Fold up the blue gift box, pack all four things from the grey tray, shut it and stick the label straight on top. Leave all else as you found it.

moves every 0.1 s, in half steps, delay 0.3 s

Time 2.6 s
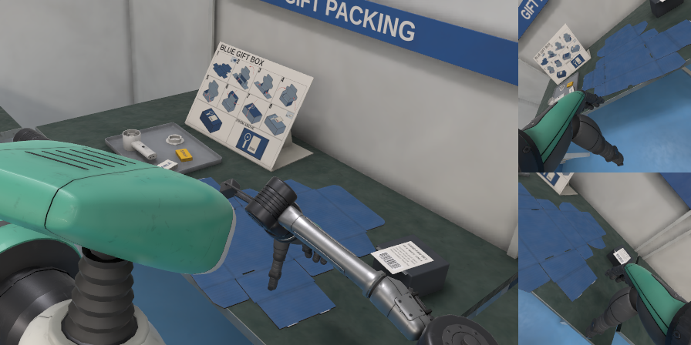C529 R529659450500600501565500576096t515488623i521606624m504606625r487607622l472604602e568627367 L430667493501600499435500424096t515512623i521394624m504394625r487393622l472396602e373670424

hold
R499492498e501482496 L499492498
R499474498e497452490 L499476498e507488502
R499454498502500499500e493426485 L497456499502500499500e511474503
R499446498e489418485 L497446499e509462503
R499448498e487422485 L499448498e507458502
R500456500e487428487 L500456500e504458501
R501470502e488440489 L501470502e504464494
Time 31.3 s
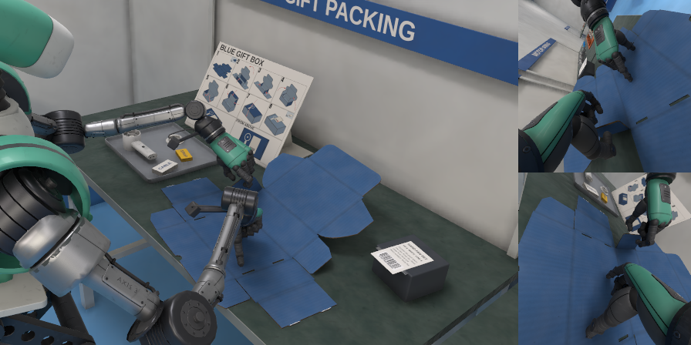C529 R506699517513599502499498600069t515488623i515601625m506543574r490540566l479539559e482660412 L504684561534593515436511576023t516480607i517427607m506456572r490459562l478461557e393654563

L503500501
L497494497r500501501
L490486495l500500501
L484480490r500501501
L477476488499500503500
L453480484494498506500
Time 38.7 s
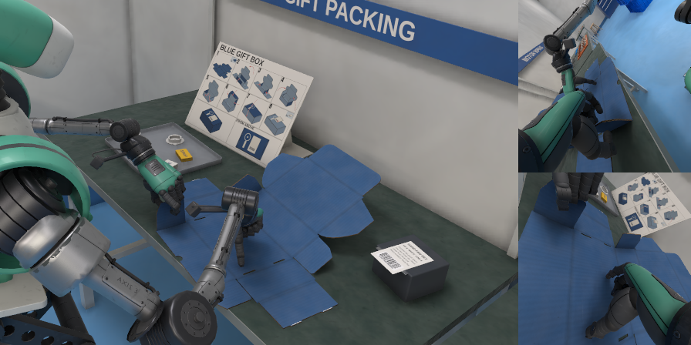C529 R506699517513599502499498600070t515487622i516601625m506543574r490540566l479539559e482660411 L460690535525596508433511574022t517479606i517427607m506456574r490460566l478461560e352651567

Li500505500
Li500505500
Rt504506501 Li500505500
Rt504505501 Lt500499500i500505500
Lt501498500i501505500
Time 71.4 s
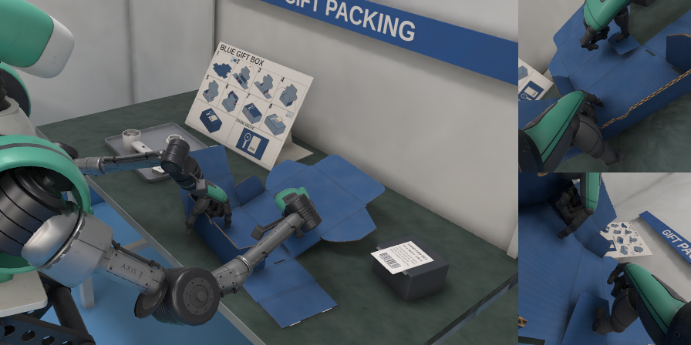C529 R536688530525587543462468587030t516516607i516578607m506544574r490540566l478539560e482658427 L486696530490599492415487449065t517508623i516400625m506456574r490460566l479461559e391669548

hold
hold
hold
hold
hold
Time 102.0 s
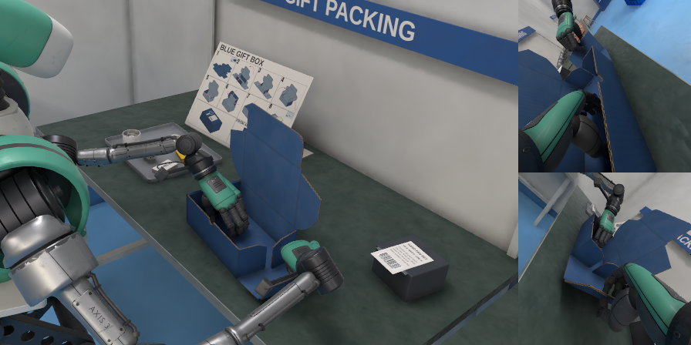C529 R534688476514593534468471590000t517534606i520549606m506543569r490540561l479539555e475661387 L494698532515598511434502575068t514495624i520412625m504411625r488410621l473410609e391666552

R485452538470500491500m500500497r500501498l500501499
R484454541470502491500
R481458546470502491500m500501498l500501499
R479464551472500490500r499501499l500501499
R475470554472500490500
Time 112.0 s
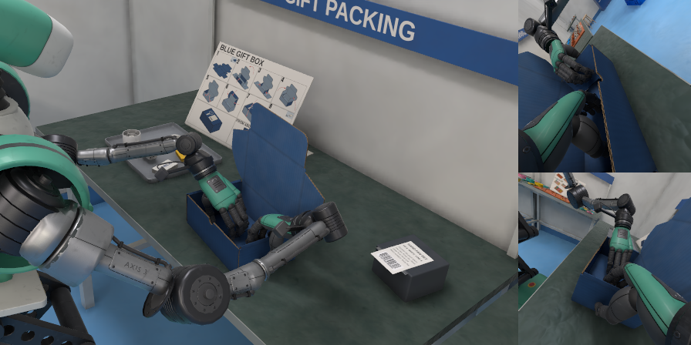C529 R515691499466594505449477583030t515528623i521571625m504574625r487574622l472572609e487653423 L494698532515598511433502575068t514494624i520412625m504411625r488410621l473410609e391666552

R503510495t501509498i499491498m500495499r500498500l501498500
R503510495497500505500i499490498m500494499r500497499
R503510495496500506500t501510497i500489497l500498500
Rt501510497i500488497m501494499r500497499
Rt501511497i500488497m501494499r500498500l499498500
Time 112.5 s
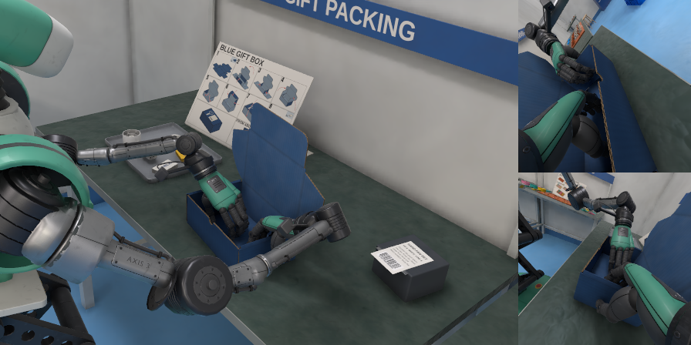C529 R516691498463593500448479583022t515532623i521569625m504571625r487572622l473570609e487651426 L494698532515598511434502575068t514494624i520412625m504411625r488410621l473410609e391666552

R501508496t501511497i500488497
Rt502512496i500487497m500494498l500498500
R501508497t502513496m500493498r500498500l500497500
Rt502514495i500486496
hold
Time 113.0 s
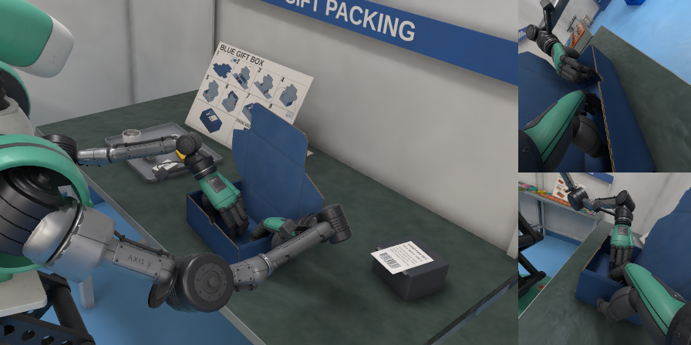C529 R516692498461592499449479583017t515535622i521567625m504568625r487569621l472568609e488651426 L494698532515598511434502575068t514494624i520412625m504411625r488410621l473410609e391666552

Rt502515494i500485495m500493498r500498500l500497499
Rt502516494r500497500l500496499
R500510500t502517494i499484495
R500518500t503518493i499484495m501493498r501497499
R500528500t503519493i499484495r501497499
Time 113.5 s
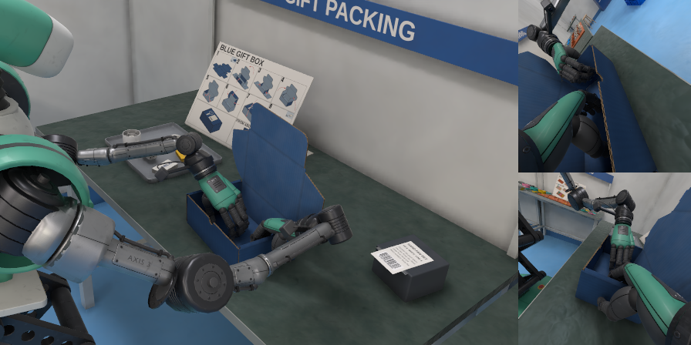C529 R516692497461592499449480584013t515537622i521565625m504566625r487567621l472566609e488651426 L494698532515598511434502575068t514495624i520412625m504411625r488410621l473410609e391666552

R498536501t502519492i500484494
R498536501499500503500t502521491i500485495m500495498l501499500
R498524501t502522490r500499500
R498514501t502523490m500497499r500499500
R498504501t502523489i499487495r500498500
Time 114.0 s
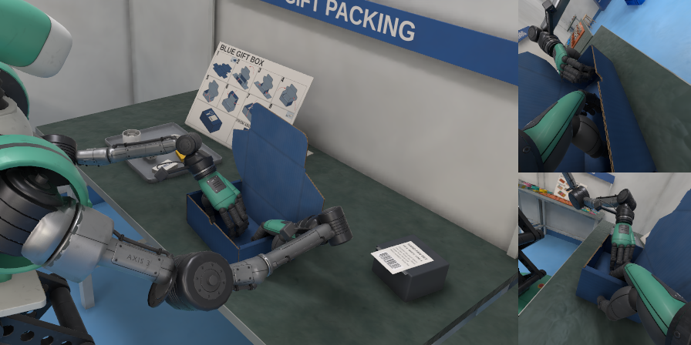C529 R516693497462592499448479583006t517539621i521560624m505561624r488563620l472563608e488650427 L494698532515598511433502575068t513494624i519412625m504411625r488410621l473410609e391666552

R497496503t502524488i499486494
R497490503t503525487m500496498r500498500
R499486503t504529486i499482493m500493498r500498500
Rt505530485
Rt505531483i499480492m500492497r500498500
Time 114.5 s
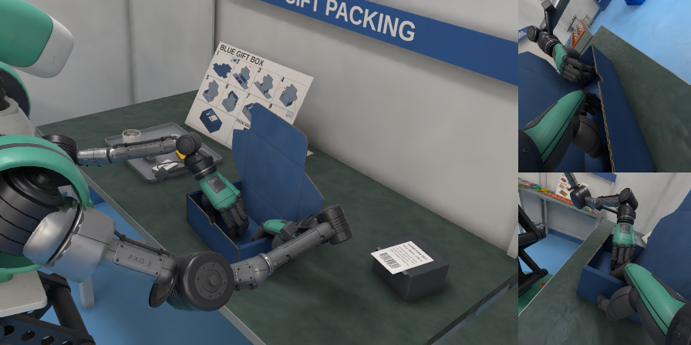C529 R516693497462592497447481583004t516540621i521559624m504560623r488561620l472563609e488650427 L494698532515598510434502575068t514495624i520412625m504411625r488410621l473410609e391666552

Rt506533481i499479491m500491496r500498500l499500500
Rt506534480i500478490r500497499
Rl499499500
hold
R502498506t507530485i504482493m501494498r500499500
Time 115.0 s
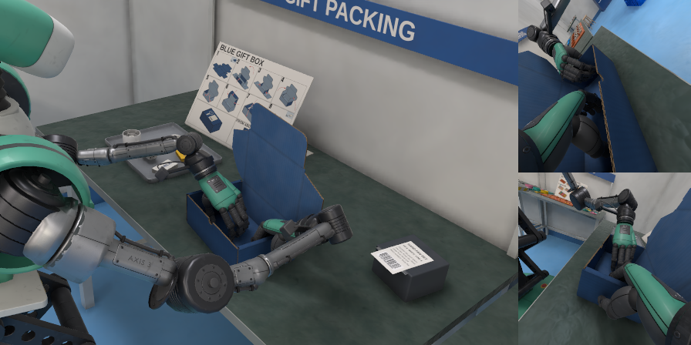C529 R516693496461592497448481583003t515540622i520559625m504558624r488559620l473563609e488651426 L494698532515598510434502575068t514495624i520412625m504411625r488410621l473410609e391666552

R502510506t506524489i504486495m501496498r500500501
R502518506t506520492i504488496m501497499r500501501
R501526504t504518493i501490496l500500501
R501532504t503516494i500491497m500498499r500499500
R499538503t502514495i499492497
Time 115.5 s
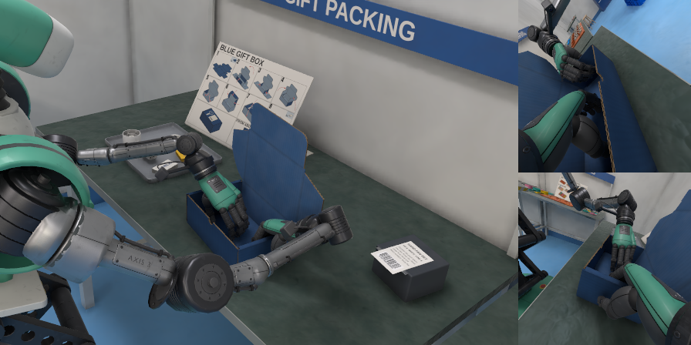C529 R516693497461592498448480583003t516539622i520558625m504558624r488558621l471563609e488651427 L494698532515598510434502575068t514495624i520412625m504411625r488410621l473410609e391666552

R499544503t499512496l501498500
R498546501t498512496m500499500
R497546499t497512496i500493498l501498499
Ri500494498
R497540499t497512496l501499500
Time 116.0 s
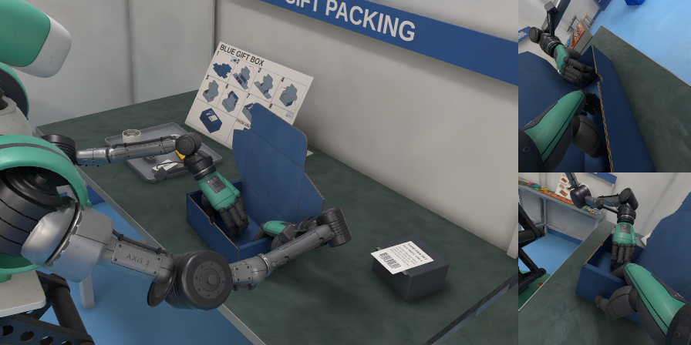C529 R516694497463593500447479582004t519538623i521557625m504557623r488558621l472563610e487650428 L494698532516598511434502575068t513494624i519412625m504411625r488410621l473410609e391666552

Rl501500500
hold
hold
R497528499494504508500t498507498i500497499
R497516499t500501500i500499500l500500501
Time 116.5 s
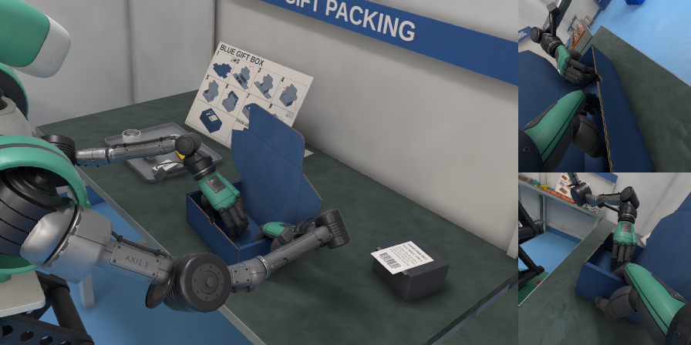C529 R516695498465594501446479582005t520537623i521557625m504557624r488558621l472561609e487651427 L494698532516598511433502575068t512494624i519412625m504411625r488410621l473410609e391666552

R497504499496504506500t500499500i500501500m500501500r500501500l500501500
R499494498499504503500t500499500i500502500m500502500r500502500l500502500
R499484498500504500500t500499499i500503500m500503500r500503500l500503500
R502472499502504499500t501499499i500503500m500503500r500504500l500503500
R501444497500504500500t499491500i500509500m500509501r500510500l500509500e509494476
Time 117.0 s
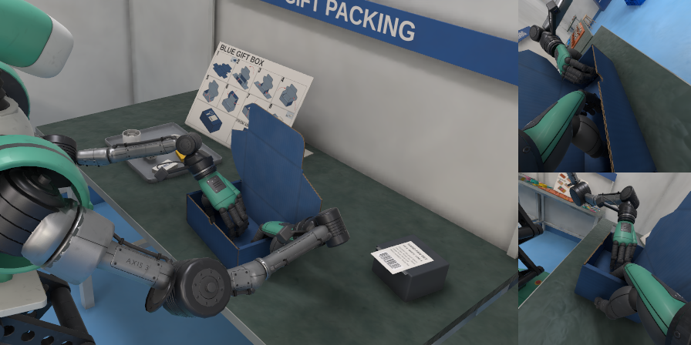C529 R516695498465594501448480583008t519534624i521558625m504558624r488558621l471562609e487652426 L494698532515598510434502575068t513494624i520412625m504411625r488410621l473410609e391666552

R501418496499508503500t497485501i500514500m500514501r500514500l501512500e512488473
R502420493496518508500t497481501i500518500m500518501r500513501l501515500e509490470
R507440489491528511500t497480501i500519501m500519501r500517501l500518500e503496470
R513458481487534513500t498481500i500519500m500519500r500519500l501515499
R516466478487536513500m500513500
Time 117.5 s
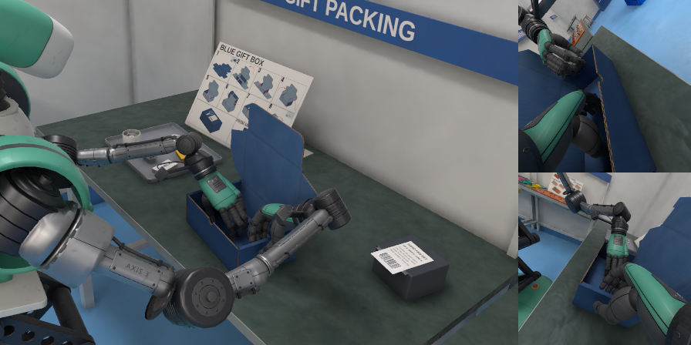C529 R515680496466594503452480585031t518524624i522570625m504570625r488571621l472573609e488652420 L494698532515598510434502575068t514494624i520412625m504411625r488410621l473410609e391666552

R521474472489536512500
R525480467489534512500r500503500l500502499
R528484464490534514500
R528488464490536514500l500501500
R526488462489536512500
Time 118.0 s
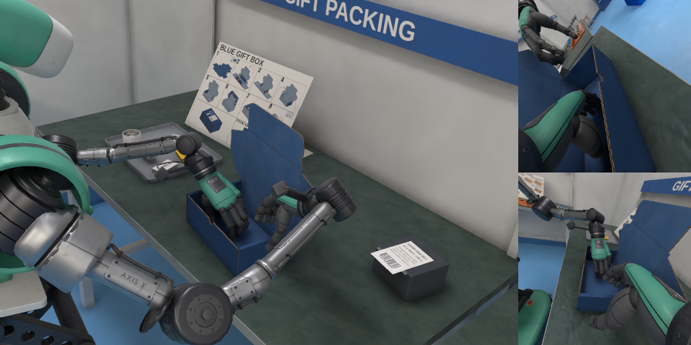C529 R518669490458591506483486598074t515502624i522592625m504592625r488592621l473590608e488652410 L494698532515598510434502575068t513494624i520412625m504411625r488410621l473410609e391666552

R528488464487534511500
R531488465487534513500l500502499
R534488468489534512500l500502499
R537490478489534512500
R542492488489534512500
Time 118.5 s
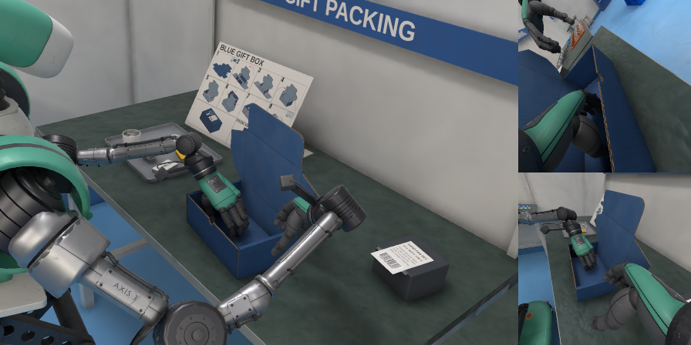C529 R525664480451587512516496599075t515502624i522592625m504592625r488593622l473592608e487651400 L494698532515598510434502575068t513494624i520412625m504411625r488410621l473410609e391666552

R549494501487536513500l500499501
R549498514487536513500
R547500521489534510500l500500501
R547502527489532510500l500501500
R557502547494522506500
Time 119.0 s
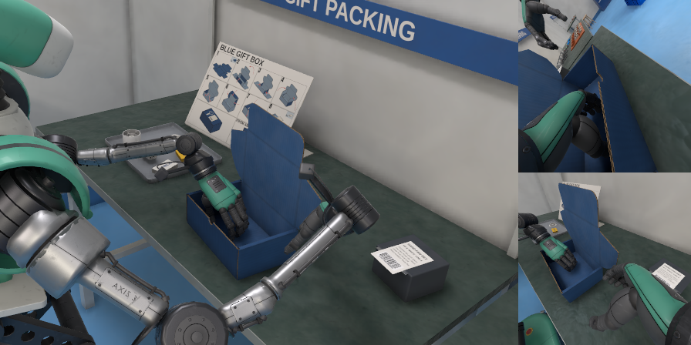C529 R535661476447582520547509588075t515502624i522592625m504592625r488593622l472593608e488648396 L494698532515598510434502575068t513495624i520412625m504411625r488410621l473410609e391666552

R561502564
R522502562
R475504546
R450506508
R446506477
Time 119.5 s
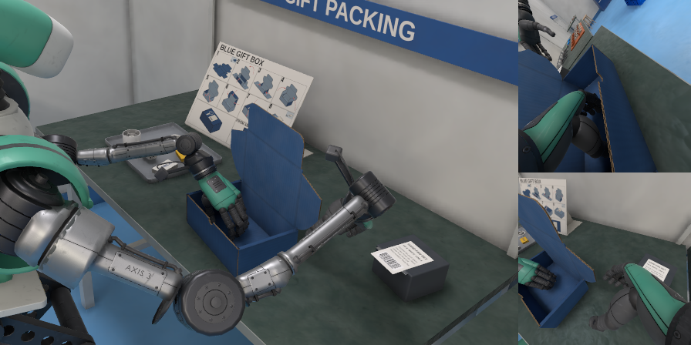C529 R547661488446580525562517577075t515502624i522592625m504592625r488593622l472594607e493643408 L494698532515598510434502575068t513495624i520412625m504411625r488410621l473410609e391666552

R445508472
R440512484i499499501
R437512499
R440510515i500497501e483514474
R448504536499498503500
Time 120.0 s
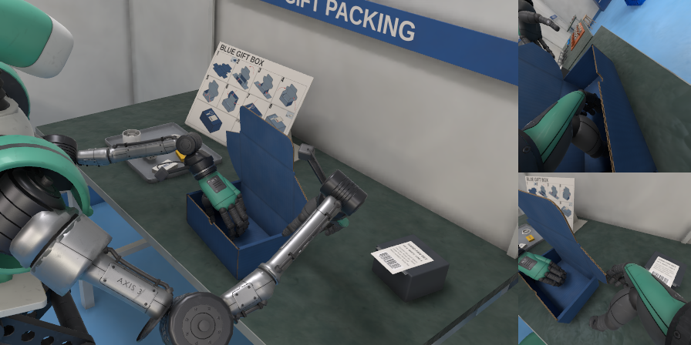C529 R533662487447581525562516576076t515502624i521594625m504592625r488593622l472594607e489648401 L494698532515598510434502575068t514495624i520412625m504411625r488410621l473410609e391666552

R462498550i501498500
R479494564
R494492565
R501494544i502501500
R504498518
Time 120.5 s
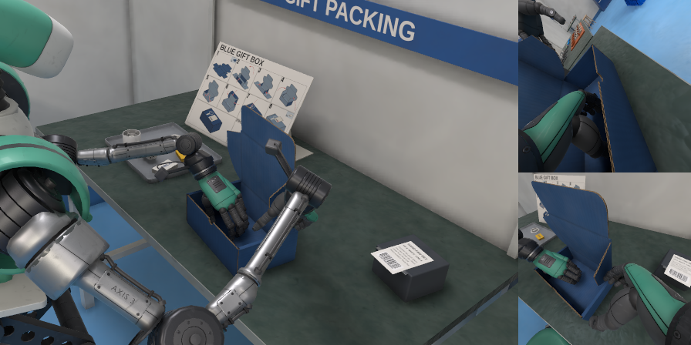C529 R520662493447581525562517577074t515502624i520591626m504592625r488593622l472594607e486652397 L494698532515598510434502575068t513495624i520412625m504411625r488410621l473410609e391666552

Ri502502500
Ri502503500
hold
R507502483t500503500i500500499m500499500r500498500l500498501 L497512505i501499500m500499500
R513498448t500509501i500497500m500498500 L495478504t502502500i501497500m500498500r500499500l500498499
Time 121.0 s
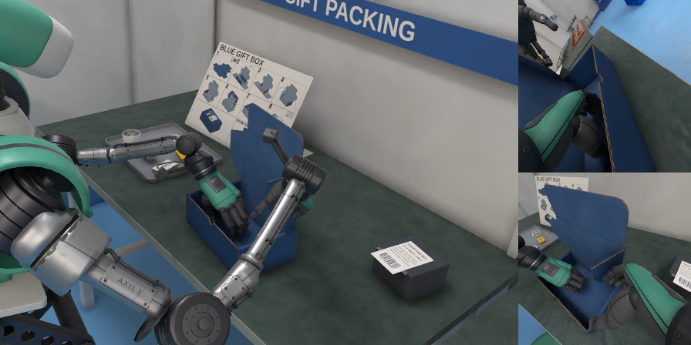C529 R519661500446581525562517577074t515502624i521590626m504592625r488593622l472594607e488652404 L494698532515598510434502575068t513495624i520412625m504411625r488410621l473410609e391666552

R518496419t500516500i499493500m500496500 L494446502499496504500t501504500i501498500m500497500r500498500l500497499
R516490407500498500500t500499500i499500500m500499500 L497422499497492503500i501497500
R505492418501494496500i500502500 L496426499494488506500i500498500
R489498445501486489500 L496434501490484507500i500499500
R475506468499478484500 L497442505486480509500
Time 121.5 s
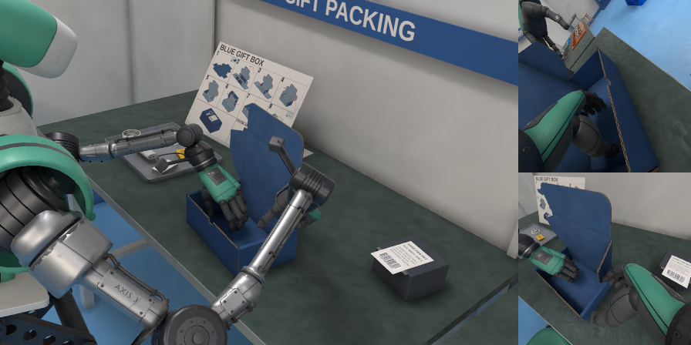C529 R522660488446581525562517577060t515513625i521586626m504589625r488591622l472592608e487651397 L493691533513599510432501574073t515497624i521409625m504409625r488408621l473409609e392665553

R466510486500472479500t500499500 L496448508484478509500
R461514496501470479500 L493454511484478509500
R458514501501470477500 L490460516484476509500
R461512510501470477500 L486466523484476509500
R468512525501468477500 L483472531484478509500
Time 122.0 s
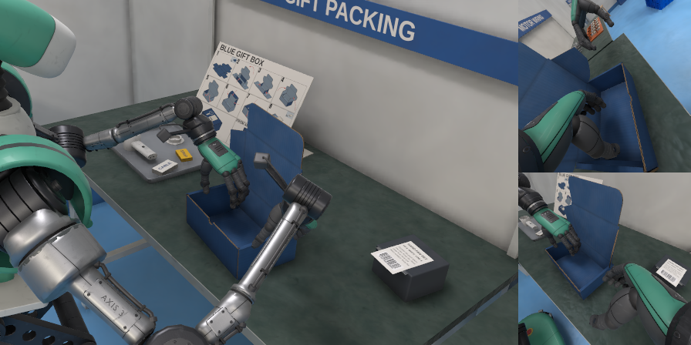C529 R517661477454587517549509587070t515504624i521589626m504590625r488591622l472592608e483650385 L492674533505600500421503561075t515498624i521408625m504408625r488408621l472407608e395661555

R476510535501468477500 L478480536484478509500
R482508542501470477500 L477486541484476509500
R486506542501470477500 L476490542484476509500
R489504544503470476500 L476494542484478509500
R491504543503470476500 L476494542484478509500
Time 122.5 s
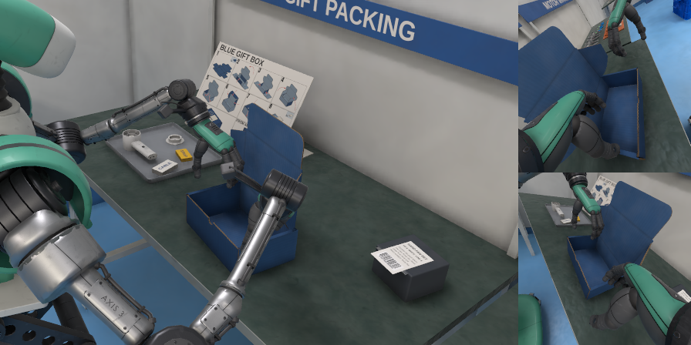C529 R510664481469595508526501596070t515504624i521589626m504590625r488591622l472592608e482652386 L488667539498599487410504544075t515498624i521408625m504408625r488408621l472407608e394659558

R493504542503470476500 L474494544485478511500
R493504542500470475500 L474494544485478511500
R493504542500470475500 L476494543486476509500e482502504
R491504543503470476500 L474494542486476509500
R493506542503470476500 L474496542484478509500
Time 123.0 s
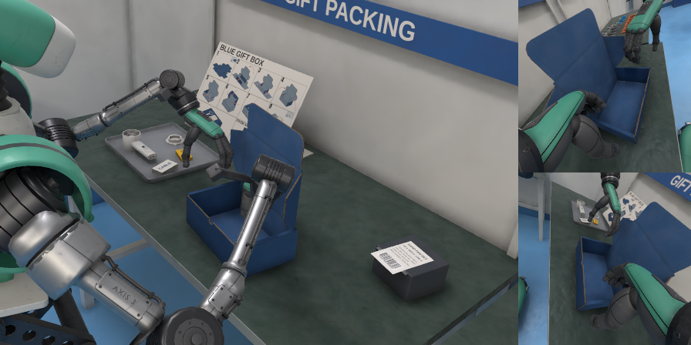C529 R508666493491600503495496600070t515504624i521589626m504590625r488591622l472592608e485653396 L480665551494595470402500522075t515498624i521408625m504408625r488408621l472407608e388659560

R493512549501472479500 L476494543484478509500
R492524559502476480500 L479494545484478509500
R496548558502482487500 L481494544484478509500
R501580542 L485496545484476509500
R505600522 L498496545486478509500
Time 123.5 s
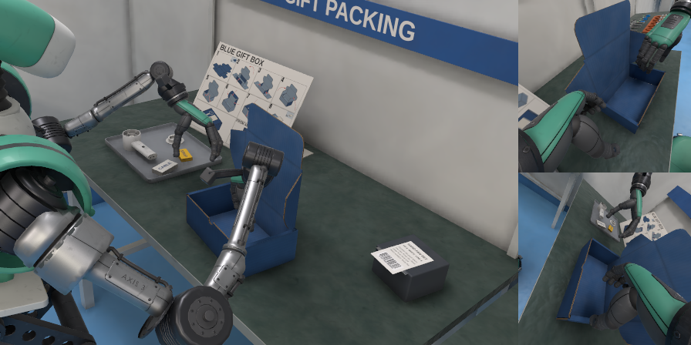C529 R506668506512599505468499595070t515504624i521589626m504590625r488591622l472592608e488652406 L474663562494589456400494501075t515498624i521408625m504408625r488408621l472407608e383659561

R505608509 L516496543488480508500
R505594503 L534494541490484507500
R504568499 L549496541493490504500
R501542497 L558498536497494503500
R499526498 L564498523
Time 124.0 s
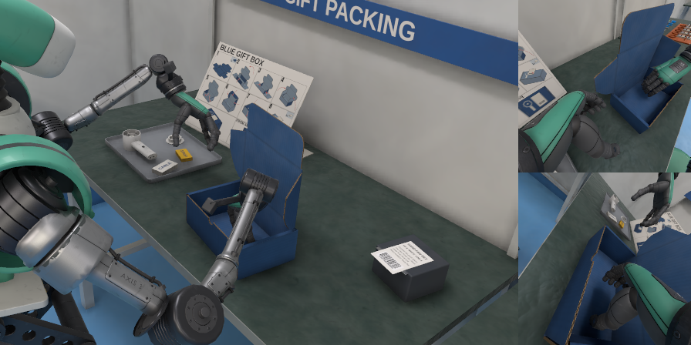C529 R507691514515599506463500593070t515504624i521589626m504590625r488591622l472592608e484658413 L474662573497582443403485483075t515498624i521408625m504408625r488408621l472407608e383657564

R499520498499500498500 L564498503
R499526498 L563502480
R499530498 L548504472
L526502483
Ri501502500
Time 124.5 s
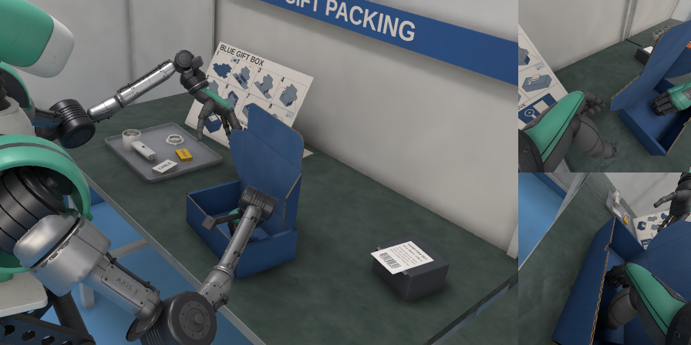C529 R507698514516598508463499593071t515503624i521589625m504590625r488591622l472592608e481660412 L489661578497580441404482480075t515498624i521408625m504408625r488408621l472407608e398649565

Rt501502500
Ri502503500 L503504503
Rt502503500
Ri502504501
Rt502503501 L506504504
Rt502503501 L506504506
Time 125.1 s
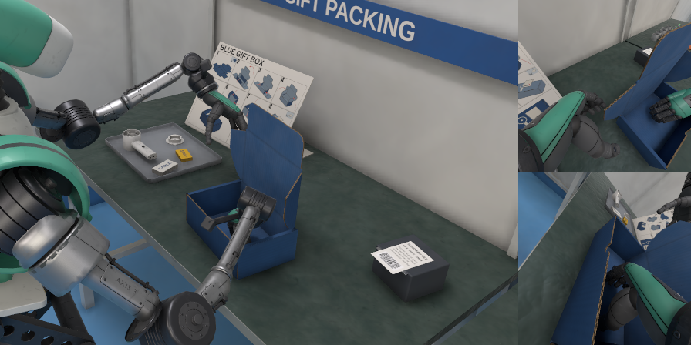C529 R507698514517598508463498593071t514503624i520588625m504590625r488591622l472592608e481661412 L493661575498581441404483480075t515498624i521408625m504408625r488408621l472407608e402648563

Rt502503501i502504500 L506504504
Rt502503501
hold
Rt502504501
Ri502505500 L491502499
Rt502504500 L469502489
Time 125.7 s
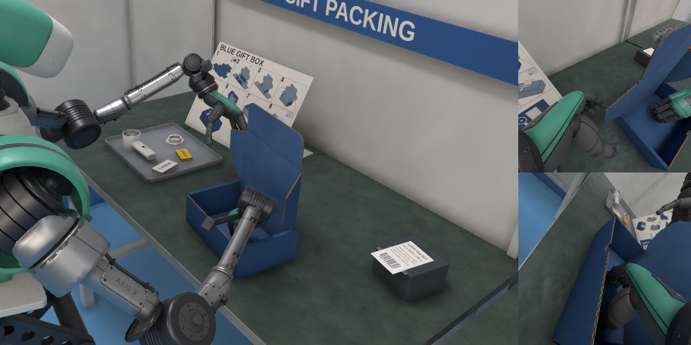C529 R507698514517598508463498593071t515503624i521588626m504590625r488591622l472592608e481661412 L494661575498581441404483480075t515498624i521408625m504408625r488408621l472407608e402648563

Rt501503500i501500500m500499500 L451504480
Rt501507500i500497500m500498500 L448506475
Rt501511500i500494500m500496500 L454508469498500501500
Rt501510500i500496500m500498500 L462512460
Rt501508501i501498501 L476512451
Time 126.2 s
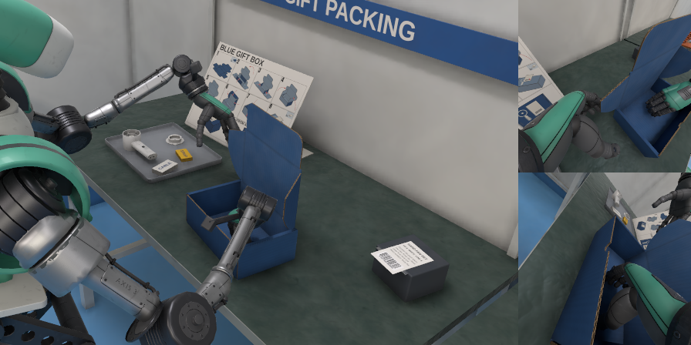C529 R507698514517598508463499593071t515503624i521589625m504590625r488591622l472592608e481661412 L486662572498581441404483480075t515498624i521407625m504408625r488408621l472407608e396652563

Rt501507501i501499501m500501500 L490508444i501504501
Rt501506501 L507504443i501504501
Rt501505500i501500500m500502500 L525498446
Rt501504500 L540494454
L552492464
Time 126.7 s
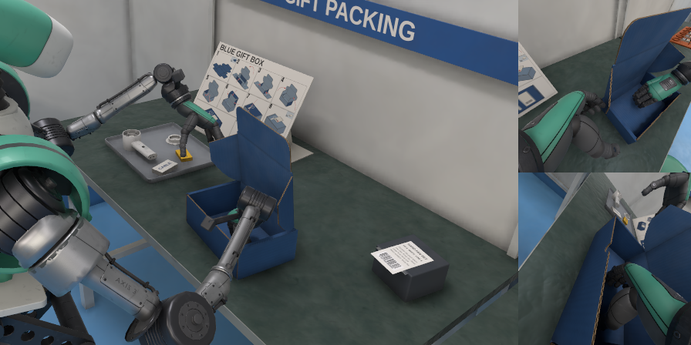C529 R507698514517598508463499593070t514503624i520588625m504587625r488591622l472592608e481661412 L478663561499581441404483479075t515498624i520407625m504408625r488408621l472407608e385660560

Rt501504500 L543494478
Rt501503500i501501501 L524496490
L510500499
Li502498499
Li502497499
